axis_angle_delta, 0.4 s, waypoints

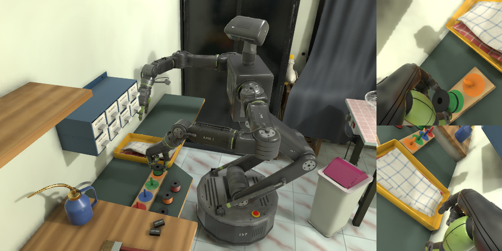R 540 43 851, 13 -4 -99, 29 96 0, 36, tips 15 12 124, 15 82 125, 6 44 74, -10 40 66, -21 39 60. L 449 416 819, 6 15 -99, -92 39 0, 22, tips 15 -20 124, 14 -70 125, 6 -44 64, -10 -41 57, -22 -41 52. Base. Camera 352 1298 1574, -3 -85 -53, -100 3 0

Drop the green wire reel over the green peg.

right position: 0.0 0.0 0.0; gripper: 3.6; index: 0.0 0.0 0.0; middle: 0.0 0.0 0.0; ring: 0.0 0.0 -0.1; little: 0.1 0.0 -0.1
left position: 2.7 1.2 -0.9; rotation: 0.47 -0.86 0.21 0.4; gripper: 0.7; thumb: 0.1 -1.5 -0.3; index: 0.3 1.5 -0.3; middle: 0.0 0.0 -0.1; ring: 0.0 0.0 0.0; little: 0.0 0.0 0.0
base: 0.0 0.0 0.0
